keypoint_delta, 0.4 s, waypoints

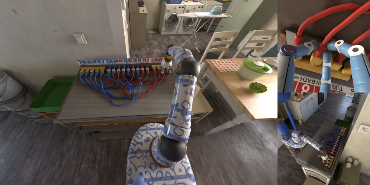R 243 590 706, 3 97 24, -99 0 11, 16, tips 0 -20 146, 14 8 144, -3 10 141. Base. Head -4 53. Camera 651, 0 80 60, 100 0 0

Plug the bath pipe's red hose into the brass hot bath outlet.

R500483496516500499483500502t500498500i505504502m478502506 B500500500
